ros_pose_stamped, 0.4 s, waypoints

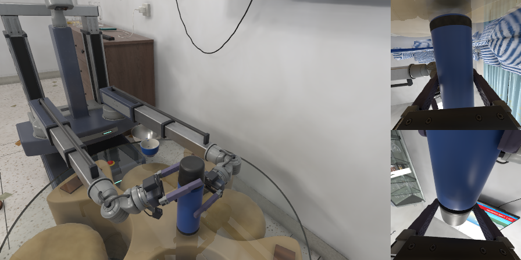R 895 68 683, 37 82 42, -91 41 0, 80. L 895 54 557, 14 -98 -11, 99 14 0, 72. Camera 1248 -248 1097, -65 57 -51, 63 77 6
right_pose: {position: {x: 0.8951, y: 0.0679, z: 0.6832}, orientation: {x: -0.291, y: 0.451, z: 0.457, w: 0.710}}
right_gripper: {position: 0.0800}
left_pose: {position: {x: 0.8951, y: 0.0535, z: 0.5569}, orientation: {x: 0.486, y: 0.562, z: -0.439, w: 0.505}}
left_gripper: {position: 0.0723}

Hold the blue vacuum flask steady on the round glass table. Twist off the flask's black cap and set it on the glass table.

right_pose: {position: {x: 0.8964, y: 0.0651, z: 0.6824}, orientation: {x: -0.134, y: 0.521, z: 0.215, w: 0.815}}
left_pose: {position: {x: 0.8951, y: 0.0534, z: 0.5575}, orientation: {x: 0.486, y: 0.561, z: -0.439, w: 0.506}}
left_gripper: {position: 0.0638}
